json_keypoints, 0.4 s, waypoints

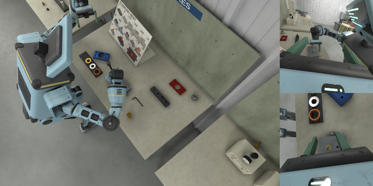R 427 -172 82, -13 57 -81, 98 21 0, 58. L 465 88 355, -28 -96 -7, -96 28 3, 110. Base. Camera 314 -874 1390, 16 33 -93, 85 -53 -4
{"right": {"points": [442.4, -240.1, 179.5, 389.3, -180.4, 81.9, 465.4, -163.7, 81.8]}, "left": {"points": [499.1, 202.9, 363.4, 402.9, 106.3, 356.8, 527.7, 69.8, 353.3]}, "base": [0.0, 0.0, 0.000]}

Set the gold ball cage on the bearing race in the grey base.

{"right": {"points": [416.8, -125.3, 181.3, 349.9, -79.6, 82.6, 430.1, -45.9, 82.2]}, "left": {"points": [499.2, 203.0, 363.0, 403.1, 106.4, 356.4, 527.8, 70.0, 352.9]}}
